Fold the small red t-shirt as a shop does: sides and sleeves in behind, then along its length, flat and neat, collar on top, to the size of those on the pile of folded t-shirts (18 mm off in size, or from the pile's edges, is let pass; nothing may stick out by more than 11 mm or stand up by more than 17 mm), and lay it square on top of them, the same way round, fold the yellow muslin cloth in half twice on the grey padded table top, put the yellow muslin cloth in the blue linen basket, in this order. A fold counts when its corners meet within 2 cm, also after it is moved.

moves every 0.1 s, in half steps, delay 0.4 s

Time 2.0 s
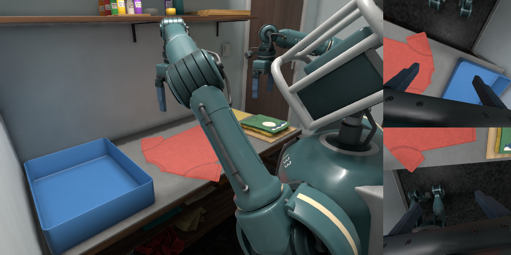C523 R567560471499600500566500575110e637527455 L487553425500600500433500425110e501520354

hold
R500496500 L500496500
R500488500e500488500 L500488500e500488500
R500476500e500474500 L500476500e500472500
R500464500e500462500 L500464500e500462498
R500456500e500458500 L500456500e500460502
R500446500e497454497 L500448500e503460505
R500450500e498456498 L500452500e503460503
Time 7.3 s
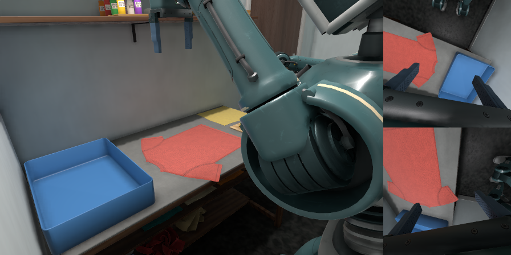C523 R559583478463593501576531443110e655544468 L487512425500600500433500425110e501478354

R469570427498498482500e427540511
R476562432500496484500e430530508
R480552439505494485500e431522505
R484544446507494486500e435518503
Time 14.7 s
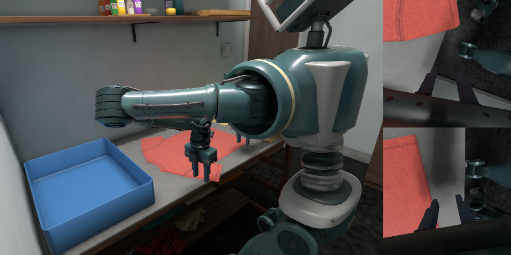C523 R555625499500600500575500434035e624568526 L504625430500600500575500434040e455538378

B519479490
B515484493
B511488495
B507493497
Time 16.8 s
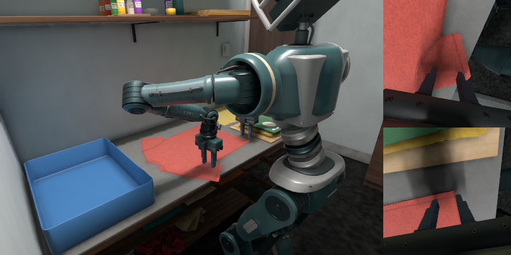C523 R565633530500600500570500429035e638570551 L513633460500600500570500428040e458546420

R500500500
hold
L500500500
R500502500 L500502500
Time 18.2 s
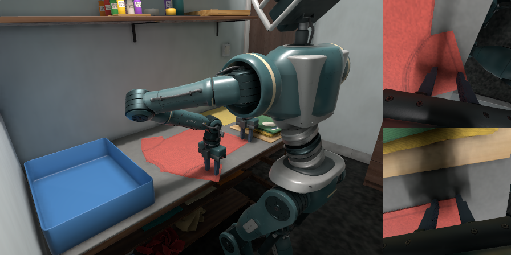C523 R566638531500600500570500428035e638572550 L515639458500600500570500428040e459552421

L500504500
L500504500
hold
hold
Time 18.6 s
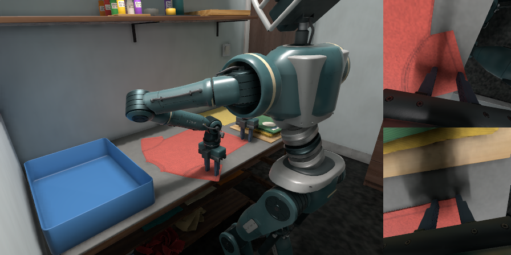C523 R566638531500600500570500428035e638572550 L515640458500600500570500428039e459552421

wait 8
R500504500500500500497 L500504500500502500496
L498504502
R498506502500500498495 L497504503500500500495
L495504505
R498504502500500498496 L495504505500500500495
L495504505
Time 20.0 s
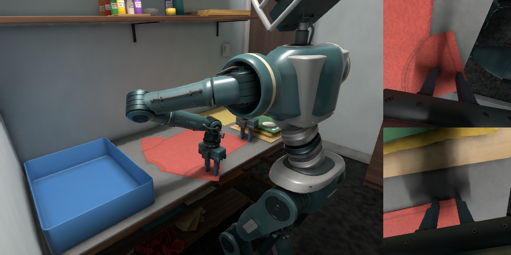C523 R566638531499600500570501428032e638572550 L515640458500600500569500428036e459552421

R498504502500500500496 L495504503500500500495
R497506505 L493504506
R497504505498500498496 L495504505500500500495
R497504505 L493504506
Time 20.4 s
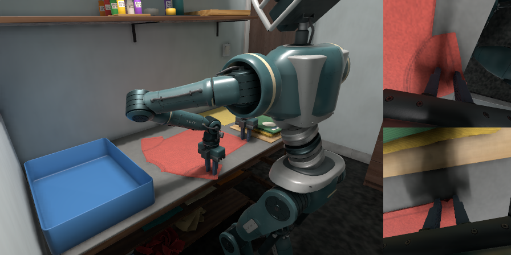C523 R565638532500600501570500428024e637572551 L515640458500600500569500428027e459552421

R497504505500500500495 L495504505500500500495
L493504506
R497506503500500500497 L495504505500500500497
R495504505 L493504506
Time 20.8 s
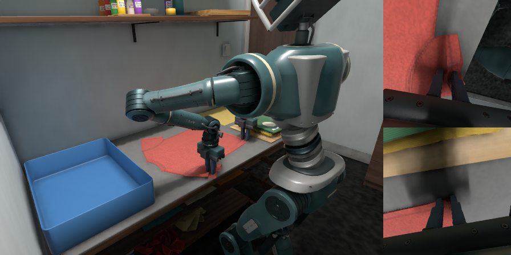C523 R565638532500600500570500428016e637572551 L514640459500600500569500428017e459552421

R497504505500500498497 L493504506500498502497
R497506505 L493504506
R499504504 L495506503500500500495
hold
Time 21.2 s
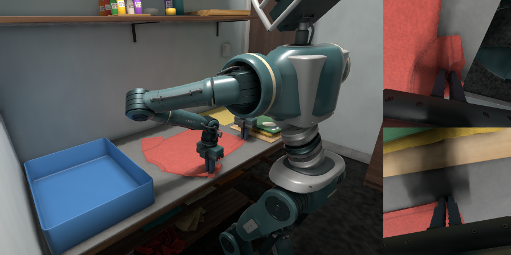C523 R564638533500600500570500428007e637572551 L513640460501600500569499428010e459551421

R498506502 L497504503
R498504502
hold
R498506502
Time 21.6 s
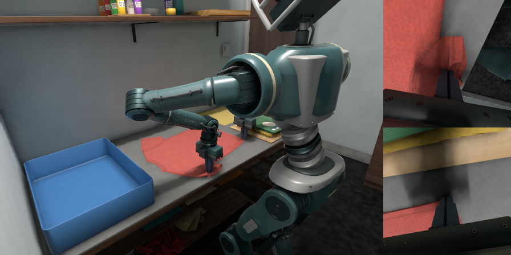C523 R563638533500600500570500428002e636572551 L513640460500600500569500428002e458551421

hold
hold
R498504502
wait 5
R500506502
hold
hold
hold
hold
R500504502
hold
hold
R498506502
hold
hold
hold
R500504502 L497506503
hold
L497504503
hold
R500506502
hold
hold
hold
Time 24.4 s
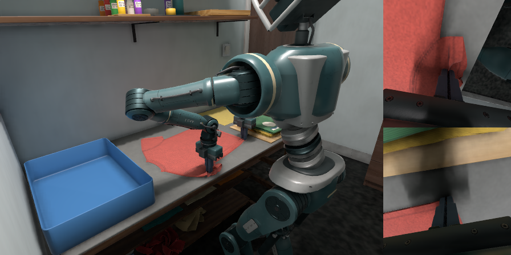C523 R563638534500600500570500428002e636572551 L513640461500600500569500428002e458551421

hold
R500504502
hold
hold
R500506502
hold
hold
hold
hold
R500504502
hold
hold
R500506502
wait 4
R500504502
hold
hold
R500506502
hold
hold
hold
R498500502498500498500 L497492503498500498500
R498494502495502497500 L495478503495500497500
R498488502495502495500 L495468503495500495500
R498486500494500493500 L495466505495500495500
R497486503494500493500 L494468508495500495500
R495488505495500495500 L490470510493500495500
R495488505495500495500 L488472511493500495500
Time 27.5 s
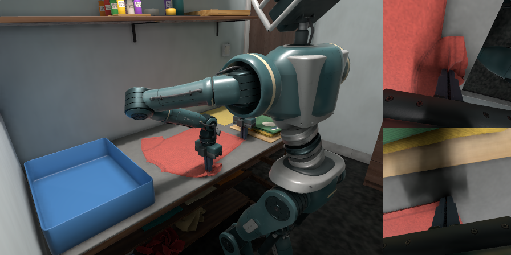C523 R563638534501600498569498428002e636572551 L512638461502600498569498428002e458549421

R495488505495500495500 L487474513494500493500
R493488506495500495500 L485474514494500493500
R494490508494500493500 L483474516495500495500
R492490508494500493500 L482476519495500495500
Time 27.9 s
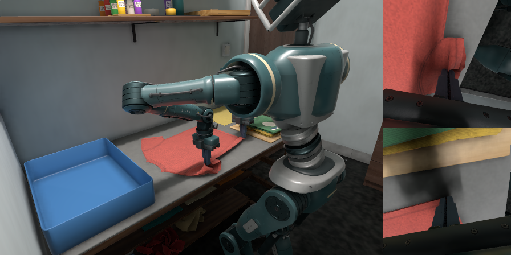C523 R563635534506600494569492428002e633571552 L511631463505600494569492428002e457545420

R492492508493500495500 L480478519493500495500
R492492508493500495500 L480482521493500495500
R492492510495500495500 L479484523495500495500
R490492510495500495500 L476484522494500493500e500488508
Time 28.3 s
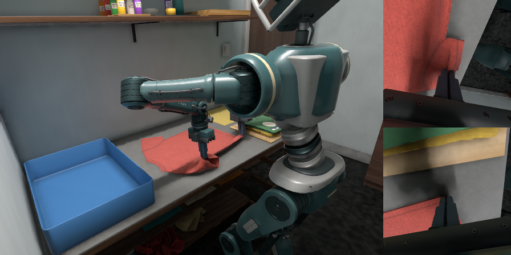C523 R561632536510599490569486429002e630570552 L508625466510599490569486429002e457541419

R490494509494500493500 L477486524494500493500e501490512
R492496510494500493500 L477490524495500495500e504494516
R492498510495500495500 L475492524493500495500
R490496510495500495500 L473492527495500495500
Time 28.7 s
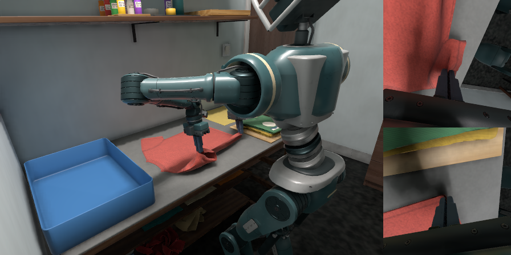C523 R559630538514598485568480430002e627569553 L503620470514598485568480430002e457539420

R490496510495500495500 L475494526495500495500
R490498510495500495500 L475500524495500495500
R490500510495500495500 L477502524495500495500
R493500506 L485502516
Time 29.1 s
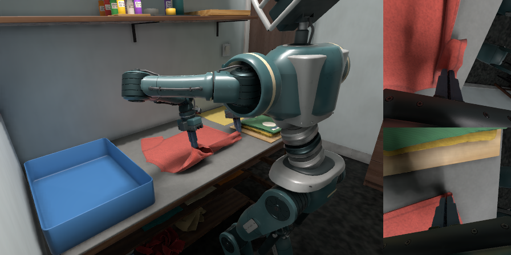C523 R557629540518596481567474431002e623569553 L498618476518596481567473431002e458537423

hold
hold
hold
hold
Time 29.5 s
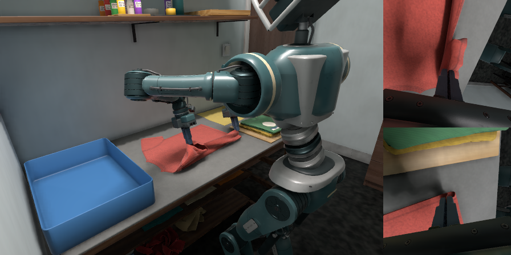C523 R555629542522595477566468432002e618568553 L492617482522595477566468432002e458538427

hold
R497500505497500497500 L492500508495500497500
R494498508494502493500 L482500519492500494500
R490500510492500494500 L477504526492502494500
R490502510492500494500 L477508524495502495500
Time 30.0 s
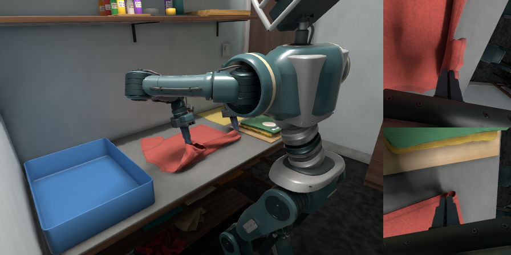C523 R555629542522595477566468432002e618568553 L492617482523595477566468432002e458538428

R490504510494500493500 L478512521495500495500
R492504508495500495500 L478516521495500495500
R492504508495500495500 L478518521495500495500
R492506508495500495500 L480518519493500495500
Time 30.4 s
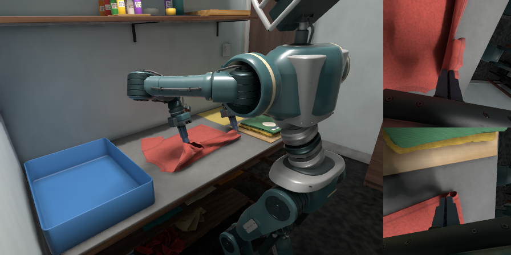C523 R554629544526593473564463433002e614568552 L489617486526593473564463433002e459539432

R494508508495500495500 L482520519495500495500
R495508507495500495500 L483522516495500495500
R495508505494500493500 L485522516495500495500
R495508505494500493500 L487524513495500495500
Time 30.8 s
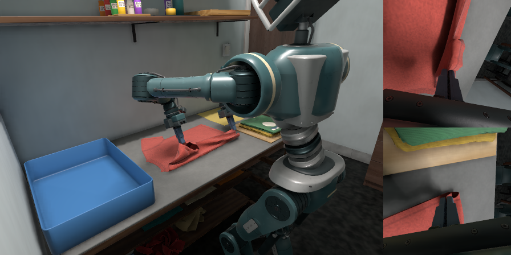C523 R552630546530590469563457435002e609568551 L484620490529590469563457435002e461543438

R495508505495500495500 L488526511495500495500
R495508505495500495500 L490526509492500494500
R497510503495500495500 L492528508492500494500
R498510502495500495500 L495528505495500495500
